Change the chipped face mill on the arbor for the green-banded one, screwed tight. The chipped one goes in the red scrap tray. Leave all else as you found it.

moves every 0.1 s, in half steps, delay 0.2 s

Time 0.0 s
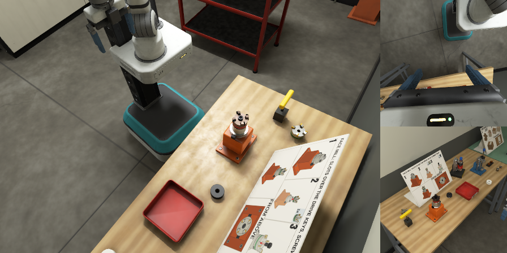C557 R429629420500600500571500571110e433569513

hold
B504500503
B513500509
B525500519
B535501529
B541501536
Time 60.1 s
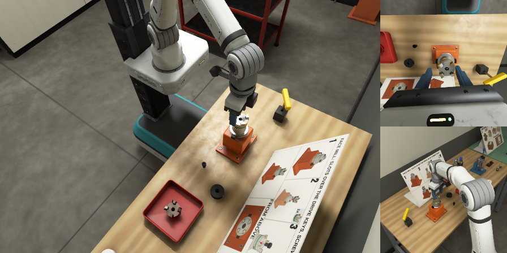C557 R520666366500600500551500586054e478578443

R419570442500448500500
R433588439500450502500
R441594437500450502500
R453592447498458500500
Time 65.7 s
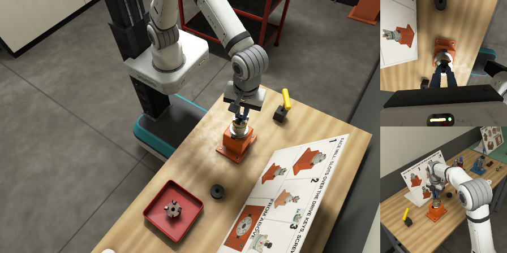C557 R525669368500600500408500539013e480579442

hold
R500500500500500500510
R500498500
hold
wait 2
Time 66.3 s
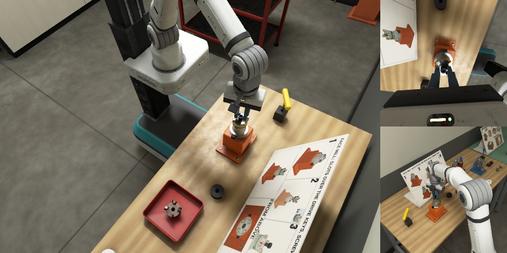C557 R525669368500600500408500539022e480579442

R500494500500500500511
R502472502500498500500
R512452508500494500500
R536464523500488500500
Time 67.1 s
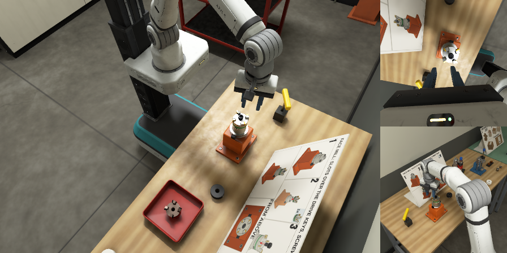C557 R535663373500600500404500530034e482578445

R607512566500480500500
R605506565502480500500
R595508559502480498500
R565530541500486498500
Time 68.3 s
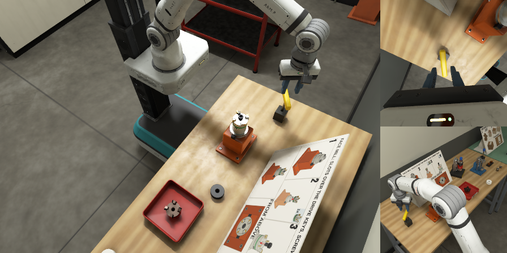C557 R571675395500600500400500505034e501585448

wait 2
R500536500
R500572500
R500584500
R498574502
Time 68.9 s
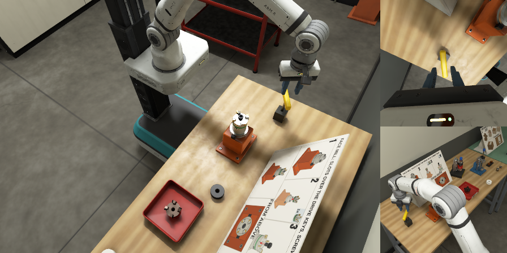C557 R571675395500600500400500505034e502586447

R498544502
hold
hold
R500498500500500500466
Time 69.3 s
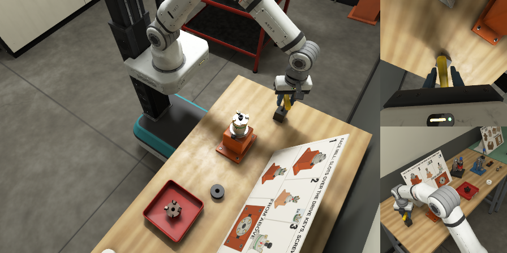C557 R570692395499600501400499505034e506590444

hold
hold
hold
hold
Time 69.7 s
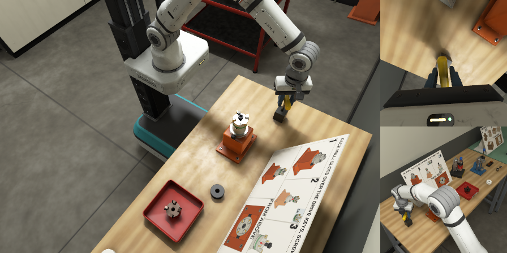C557 R571693395500600501400500505025e506590444

hold
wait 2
R500470500
R498440498
R493416497498498498500
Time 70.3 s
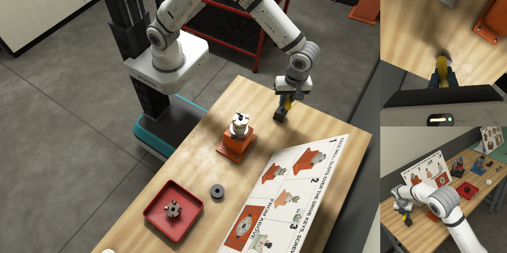C557 R571693395500600501400500505017e506590444

R488408492500496500500
R464406475500494502500
R440414460500492500500
R424422454500492500500
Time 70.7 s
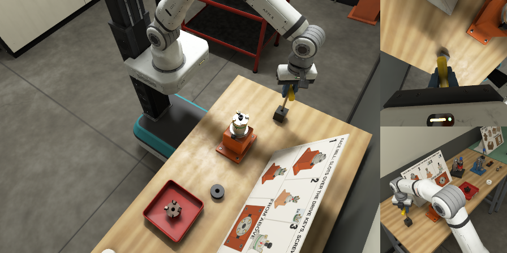C557 R569676394500600500400500504017e501585447

R419426450500492500500
R421426450500492502500
R424422452500492502500
R422424452500492500500
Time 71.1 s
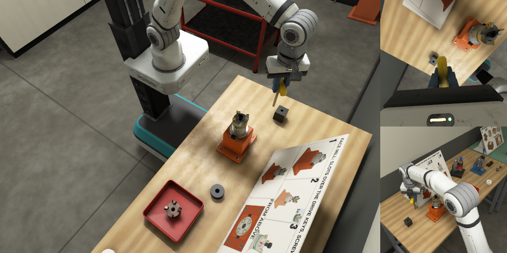C557 R554659385501600500400501497017e490580448

R419430450498492500500
R420446452498492500500
R427466457500494502500
R448502469500496502500
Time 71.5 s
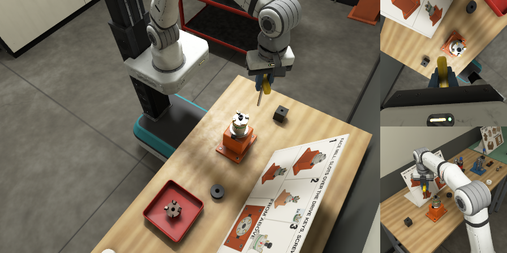C557 R537643374501600500400501491017e481577448

R471530482500496500500
R488528492
R498512498
hold
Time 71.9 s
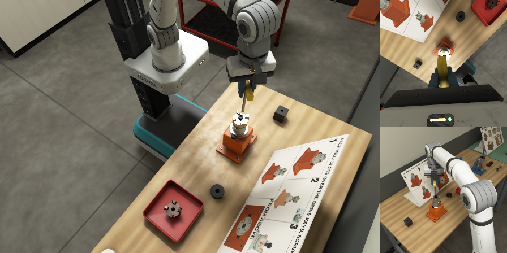C557 R525642367500600500401500487017e478577447

hold
hold
R498506500
R498514502
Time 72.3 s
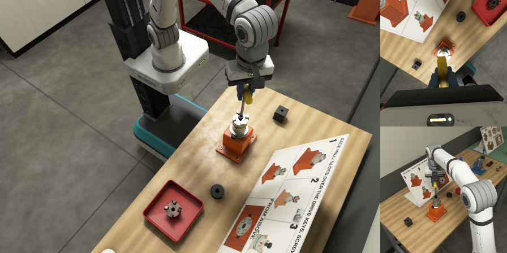C557 R525643367500600500401500487017e478577446

R500514502
R500510500
R500510500
R500510500
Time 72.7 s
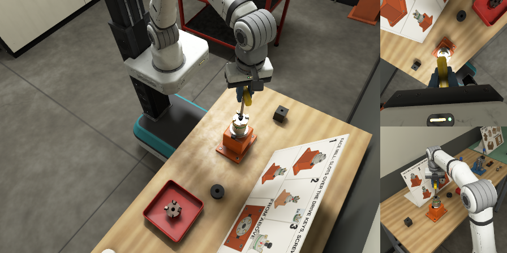C557 R525646367500600500401500487017e477577446

hold
hold
hold
R500498500500550500500
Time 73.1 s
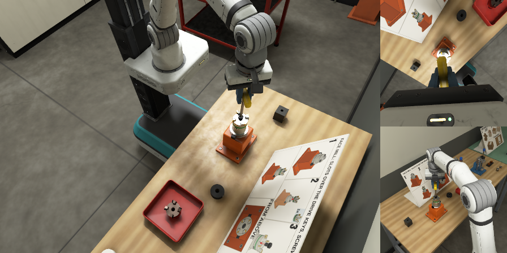C557 R525648367500600500401500487017e478577446

R500498500500598500500
R500498500500614500500
R502498500500616500500
R502500500500616500500
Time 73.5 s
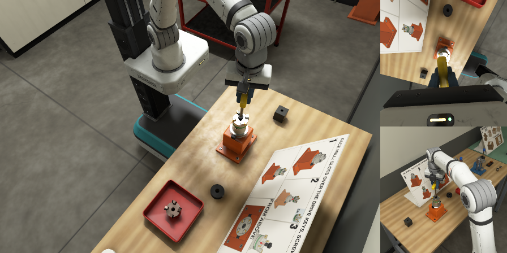C557 R525648367500600500406500534017e478577446

R502500500500616500500
R502500500500616500500
R502500500500616500500
R502500500500618500500
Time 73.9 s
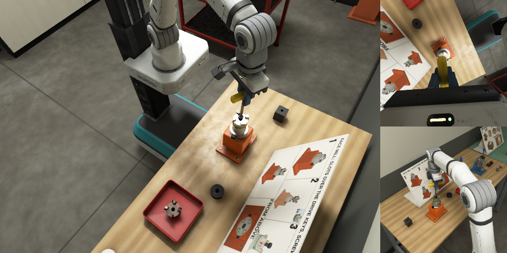C557 R525648367500600500466500594017e478577446

R502500500498618498500
R500500500500616498500
R500500500500616498500
R502500498500616500500
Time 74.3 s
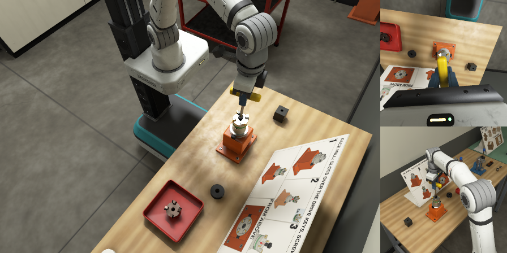C557 R525648367499600500552500586017e478577446

R502500498500616500500
R500500498500616498500
R500500500498618498500
R500500500498618500500
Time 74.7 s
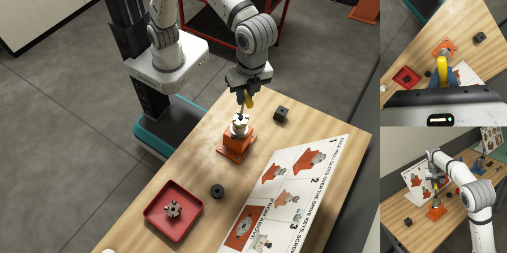C557 R525648367499600501599501515017e478577445

R500500500500616500500
R500500498500616498500
R500500500498616500500
R500500500498616500500
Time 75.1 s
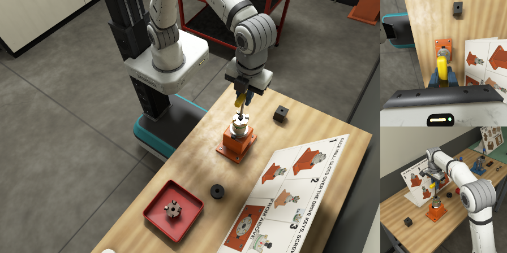C557 R525648367500600501574501432017e478577446

R500500500498616500500
R500500500500616500500
R500498500500608500500
R500490500498560500500
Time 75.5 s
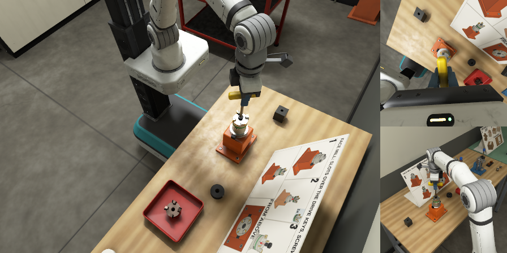C557 R525648367500600500495500400017e478577446

R500484500498502498500
R500486500500444498500
R500496498500404500500
R500500498500388500500
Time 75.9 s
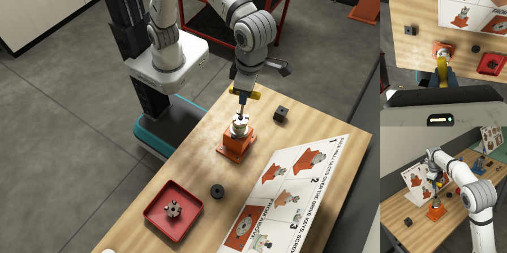C557 R525646367500600500468500405017e478577446

R500500500500386500500
R500498500500386500500
R502500500500386500500
R502500500500386500500
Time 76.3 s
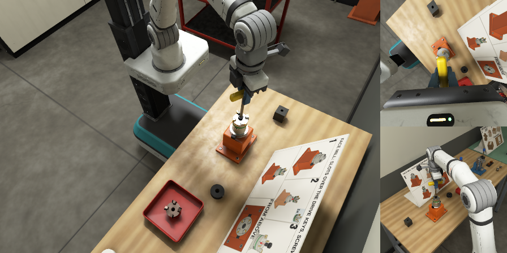C557 R525646367500600500549500413017e478577446

R500500502500386500500
R500498502500386500500
R500498500500386500500
R500500500500384500500
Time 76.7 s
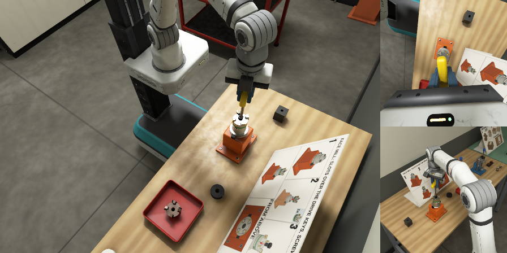C557 R525646367500600500598500481017e478577446

R500500500500384500500
R500498502500386500500
R500498502500386500500
R500500502500386500500
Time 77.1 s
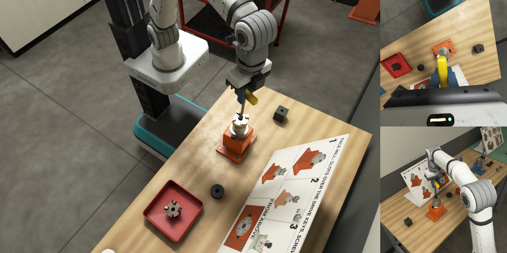C557 R525646367500600500578500563017e478577446

R498500500500386500500
R498498500500384500500
R498498500500384500500
R500498500500386500500
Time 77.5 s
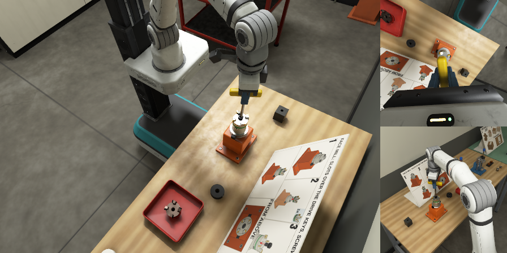C557 R525646367500600500502500600017e478577446

R500500500500386500500
R500500502500384500500
R498500502500384498500
R498498500500386498500
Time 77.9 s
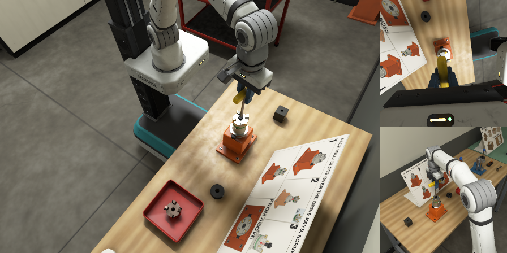C557 R525646367500600500432500574017e478577446

R498500498500394500500
R500506500500434500500
R500514500500476500500
R500510500
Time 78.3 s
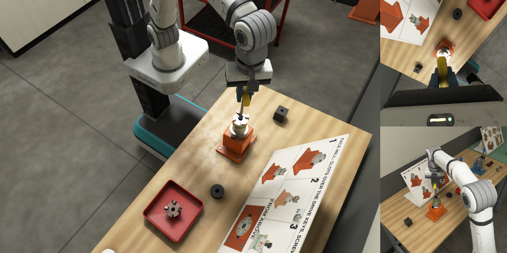C557 R525646367500600500400500492017e478577446

R500504500
hold
hold
R500498500500548500500
R500498500500594500500
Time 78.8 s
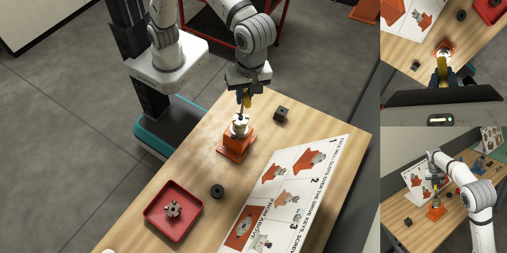C557 R525648367500600500401500487017e478577446

R500498500500610500500
R500498500500612500500
R502498500500612500500
R502498500500612500500
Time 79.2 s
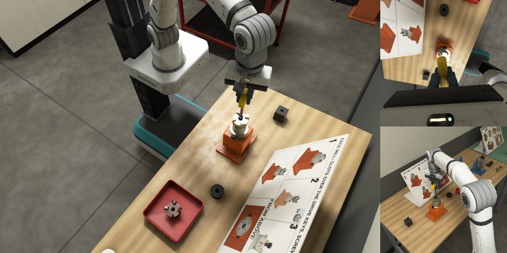C557 R525648367500600500409500542017e478577446

R502498500500612500500
R502498500500612500500
R502498500500612500500
R502498500500612500500
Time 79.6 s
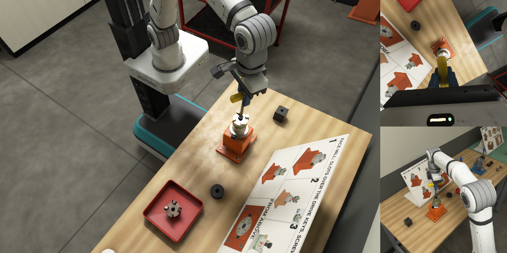C557 R525648367500600500472500596017e478577446

R502498500498612498500
R500498500498612498500
R500498500500612498500
R502498498500612498500
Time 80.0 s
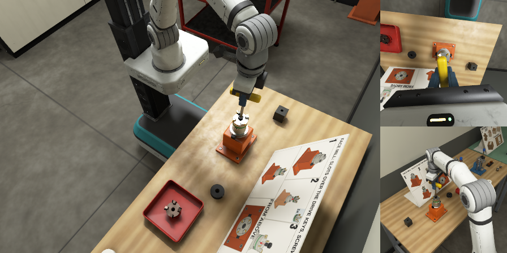C557 R525648367499600500554500584017e478577446

R502498498500612498500
R500498498500612498500
R500498500498612498500
R500498500498612500500
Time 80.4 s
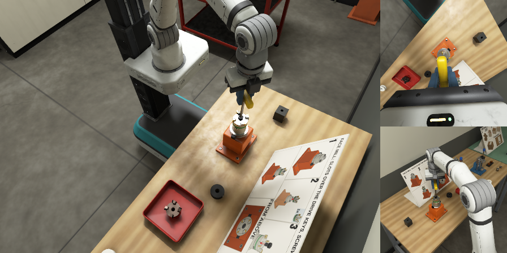C557 R525648367499600500599501515017e478577446

R500498500498612500500
R500498498500604498500
R500490498500558498500
R500484500500502498500
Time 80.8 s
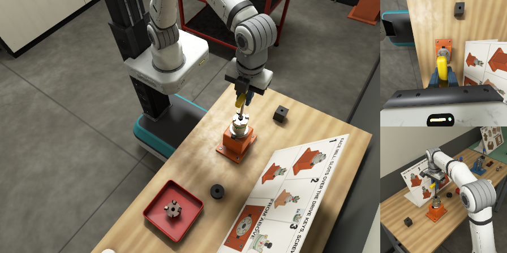C557 R525648367499600500577501436017e478577446

R502488500498446498500
R500496500498408500500
R500500500500392500500
R500500500500390500500
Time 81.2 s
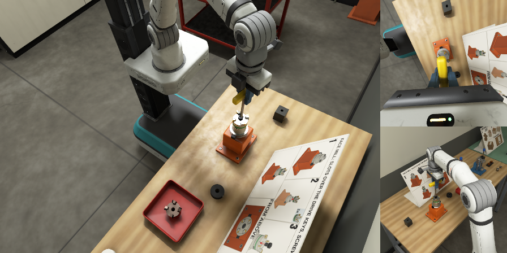C557 R525646367501600500572499430017e478577446

R500498500500390500500
R502498502500390502500
R502500502500390500500
R500500502500390500500
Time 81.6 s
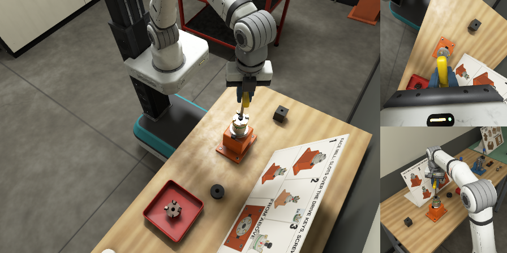C557 R525646367500600500600500505017e478577446

R498498502500390500500
R498500502500390500500
R500500500500390500500
R500498500500390500500
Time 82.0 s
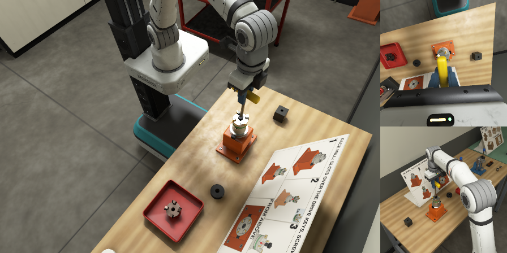C557 R525646367500600500563500578017e478577446

R500498500500390500500
R498500502500390500500
R498500500500390500500
R498498500500390498500
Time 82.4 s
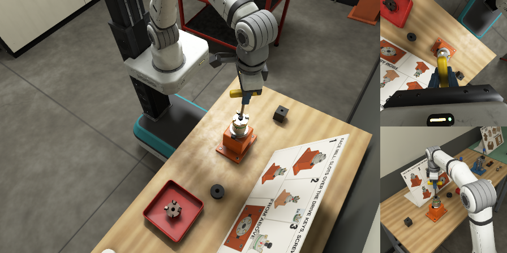C557 R525646367500600500484500599017e478577446

R498498500500390498500
R498498500500390500500
R500500500500390500500
R500502500500398500500
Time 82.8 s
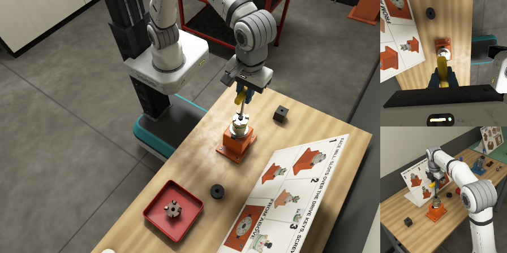C557 R525646367500600500416500555017e477577446

R498508500500436500500
R500512500
R500510500
R500504500500500500500
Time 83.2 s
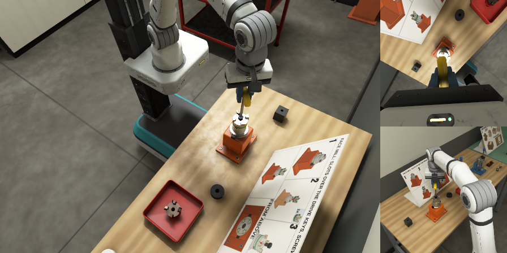C557 R525647367500600500401500489017e478577446

hold
hold
R500498500500546500500
R500498500500594500500
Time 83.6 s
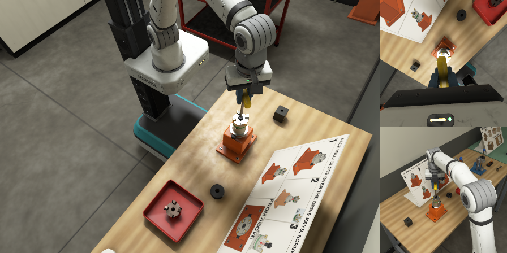C557 R525648367500600500401500487017e478577446

R500498502500610500500
R500498502500612500500
R502498502500612500500
R502498500500612500500
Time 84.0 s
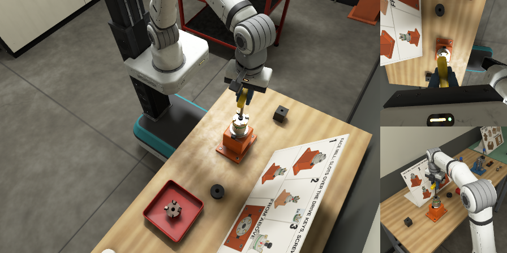C557 R525648367500600500414500551017e478577446

R502498500500612500500
R502498500500612500500
R502498500500612500500
R502498500500612498500
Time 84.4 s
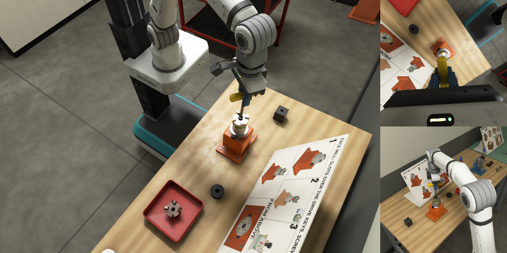C557 R525648367499600500482500598017e478577446

R500498500500612498500
R502498498500612498500
R502498498500614498500
R502498498500614498500
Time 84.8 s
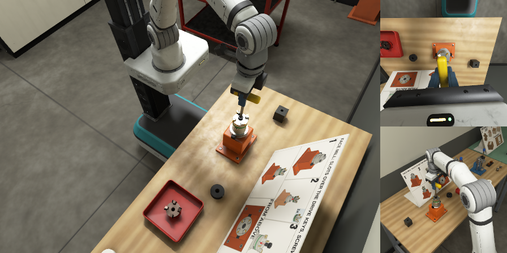C557 R525649367499600500562500578017e478577446

R500498498498612498500
R500498498498612498500
R500498498498612498500
R500498498500612498500
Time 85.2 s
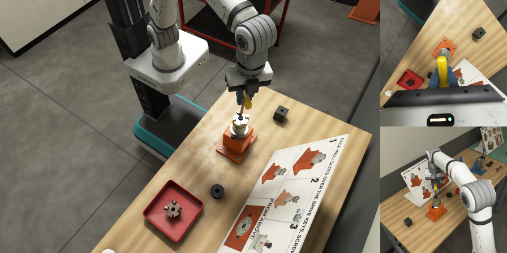C557 R525649367499600500600501504017e478577445

R500498498498612500500
R500498500498602500500
R500490500498556498500
R500484498498502498500
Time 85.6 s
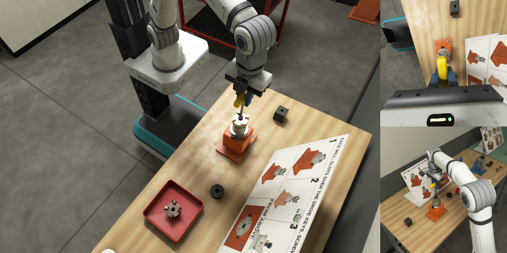C557 R525649367500600501576501435017e478577445

R502486498500448498500
R502496502500408500500
R500500502500392500500
R500500502500390500500
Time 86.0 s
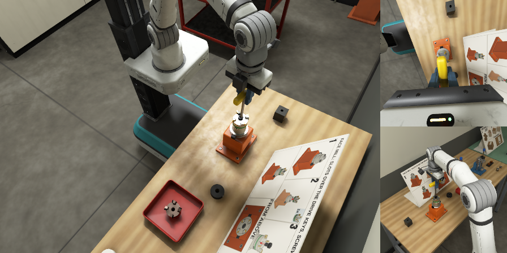C557 R525646367501600500578500437017e478577446

R500500500500390500500
R500500500500390500500
R500498502500390500500
R500498502500390500500
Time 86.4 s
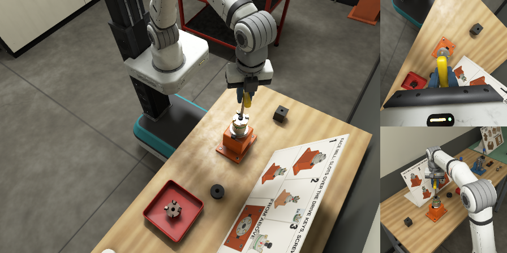C557 R525646367500600500599500516017e478577446

R500498500500390500500
R500500500500390500500
R500500502500390500500
R500500502500390500500
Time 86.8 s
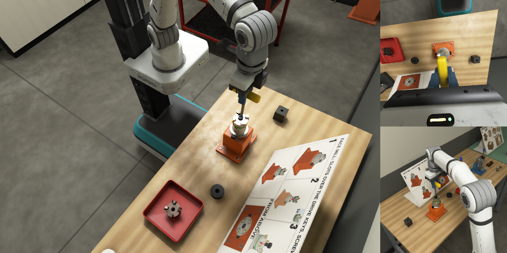C557 R525646367500600500555500584017e478577446

R498498502500390500500
R498498500500390500500
R498498500500390498500
R498500500500390498500
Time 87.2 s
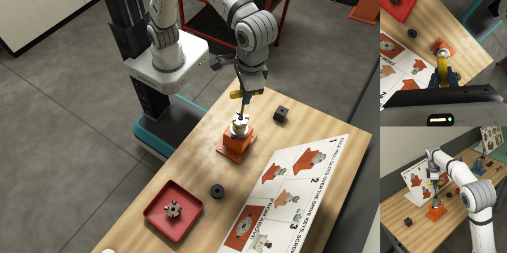C557 R525646367500600500485500599017e478577446

R498500500500390500500
R498498500500390500500
R500498500500390498500
R498500500500398498500
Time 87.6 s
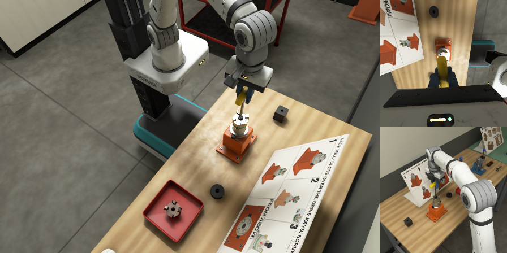C557 R525646368500600500416500555017e478577446

R500508500500436500500
R500514500
R500510500500496500500
hold
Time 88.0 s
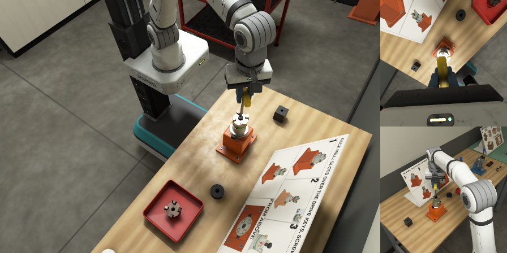C557 R525648367500600500401500488017e478577446

hold
R500500500500548500500
R500500500500594500500
R500500500500610500500
